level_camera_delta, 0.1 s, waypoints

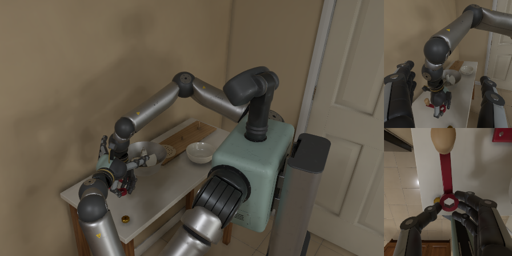R -244 898 1059, -1 100 1, 53 -1 85, 28, tips 0 -21 144, 23 22 146, 0 25 147, -23 14 144. L -202 632 943, 18 7 98, 96 21 -19, 126, tips 0 76 145, 23 -74 147, 0 -74 147, -23 -74 147. Base. Camera 1010, 2 49 87, 100 -4 0

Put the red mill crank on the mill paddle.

R508433527502517500485t500520492i500487496m500481495r500496499 L499500500500500500500 B500500500
